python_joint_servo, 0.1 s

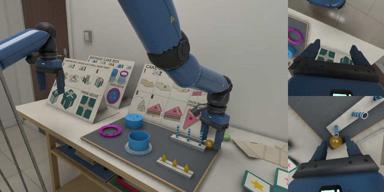R joints 25 31 42 0 -73 13, 546 -430 37, 0 0 -100, 61 79 0, 58. L joints -1 -5 119 0 -114 1, 393 211 187, 0 0 -100, 0 100 0, 94. Torso joints 816. Base. Camera -149 -434 413, 88 37 -30, 40 -92 4
right.servo_j([0.432, 0.547, 0.727, 0.004, -1.274, 0.221])
right.gripper.move(0.058)
left.servo_j([-0.015, -0.082, 2.071, -0.001, -1.989, 0.013])
left.gripper.move(0.094)
torso.move(0.816)
base.move(0.000, 0.000, 0.000)

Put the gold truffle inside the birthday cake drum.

right.servo_j([0.432, 0.551, 0.712, 0.004, -1.261, 0.221])
